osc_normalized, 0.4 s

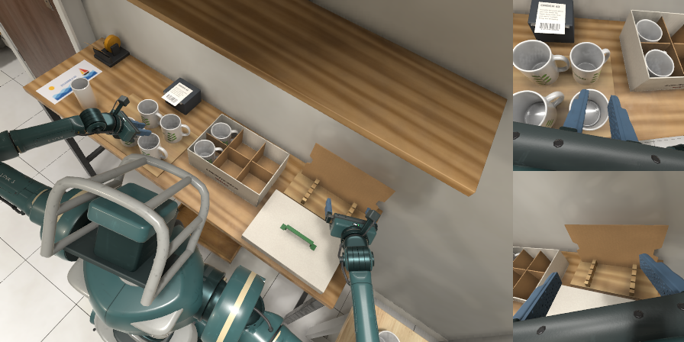R 455 -376 298, 85 22 -47, 25 -97 0, 110. L 446 360 184, 63 -25 -73, -37 -93 -1, 28. Base. Camera -58 -225 1149, 49 14 -86, 45 -89 11

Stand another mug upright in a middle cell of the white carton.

[0.000, 0.000, 0.000, 0.000, 0.000, 0.000, -1.00, -0.177, 0.487, -0.081, -0.011, -0.010, -0.098, 0.48, 0.000, 0.000, 0.000]
